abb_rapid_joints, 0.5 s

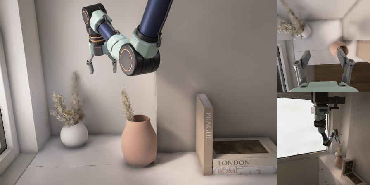R joints -36 25 96 -13 -106 31, 453 263 381, 33 -3 -94, -1 -100 3, 81. Torso joints 588. Base. Camera -794 74 630, 96 4 -27, 3 -100 -4
MoveAbsJ [-35.7,25.3,95.8,-13.1,-105.7,30.9], vmax, fine, tool0;
g_MoveTo 80.6;
Set_torso [588.5];
Set_base [0.0,0.0,0.0];

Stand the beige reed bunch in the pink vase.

MoveAbsJ [-35.7,25.2,95.8,-13.1,-105.8,30.9], vmax, fine, tool0;
Set_base [96.6,104.4,0.0];
